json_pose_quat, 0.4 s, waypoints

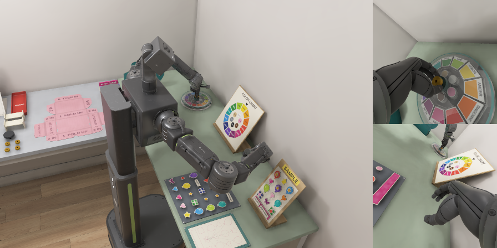R 418 -324 117, 0 0 -100, 35 94 0, 45, tips 12 11 105, 20 68 105, 5 68 105, -8 34 55, -18 33 50. L 525 372 46, -1 -1 -100, -52 -86 1, 17, tips 13 -26 103, 20 -56 105, 5 -55 104, -8 -34 53, -18 -33 48. Base. Camera -396 -1152 1265, 38 67 -64, 89 -46 5
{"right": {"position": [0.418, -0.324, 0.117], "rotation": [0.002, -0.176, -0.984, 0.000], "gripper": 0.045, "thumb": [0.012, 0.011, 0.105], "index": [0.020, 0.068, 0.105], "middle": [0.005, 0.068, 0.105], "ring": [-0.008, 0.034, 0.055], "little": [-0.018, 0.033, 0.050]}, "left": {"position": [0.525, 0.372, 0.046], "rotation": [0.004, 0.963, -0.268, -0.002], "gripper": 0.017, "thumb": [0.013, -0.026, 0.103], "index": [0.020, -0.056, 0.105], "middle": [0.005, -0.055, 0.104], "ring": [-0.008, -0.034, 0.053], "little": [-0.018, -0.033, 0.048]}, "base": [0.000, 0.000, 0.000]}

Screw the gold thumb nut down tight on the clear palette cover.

{"right": {"position": [0.418, -0.323, 0.118], "rotation": [0.002, -0.176, -0.984, 0.001], "gripper": 0.044, "thumb": [0.012, 0.010, 0.105], "index": [0.020, 0.069, 0.105], "ring": [-0.008, 0.035, 0.055]}, "left": {"position": [0.525, 0.373, 0.045], "rotation": [-0.001, 0.726, -0.687, -0.001], "gripper": 0.002, "thumb": [0.016, -0.050, 0.094], "index": [0.018, -0.042, 0.101], "middle": [0.005, -0.041, 0.099], "ring": [-0.008, -0.034, 0.049], "little": [-0.018, -0.033, 0.046]}}
